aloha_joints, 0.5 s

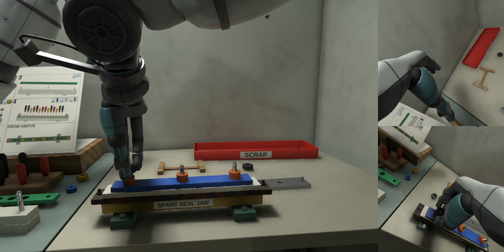R joints 136 20 -110 134 49 -66 91, 504 135 105, 0 -1 -100, 82 57 0, 25, tips 22 33 154, 34 79 155, 9 80 155. L joints 79 45 -7 119 51 -115 27, 676 360 313, 0 0 -100, -100 0 0, 119, tips 21 13 152, 30 -130 154, 6 -130 154. Torso joints 359. Base. Camera 231 -173 242, 83 53 -17, 53 -85 -3
[1.386, 0.778, -0.116, 2.084, 0.898, -2.012, 0.479, 1.00, 0.021, 0.013, 0.152, 0.030, -0.130, 0.154, 0.006, -0.130, 0.154, 2.375, 0.357, -1.926, 2.330, 0.860, -1.154, 1.591, 0.21, 0.022, 0.033, 0.154, 0.034, 0.079, 0.155, 0.009, 0.080, 0.155, 0.359, 0.000, 0.000, 0.000]

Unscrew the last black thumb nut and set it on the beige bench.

[1.386, 0.778, -0.115, 2.084, 0.898, -2.012, 0.479, 1.00, 0.021, 0.013, 0.152, 0.030, -0.130, 0.154, 0.006, -0.130, 0.154, 2.375, 0.356, -1.926, 2.330, 0.859, -1.154, 1.591, 0.07, 0.022, 0.036, 0.152, 0.033, 0.071, 0.154, 0.009, 0.074, 0.153, 0.359, 0.000, 0.000, 0.000]
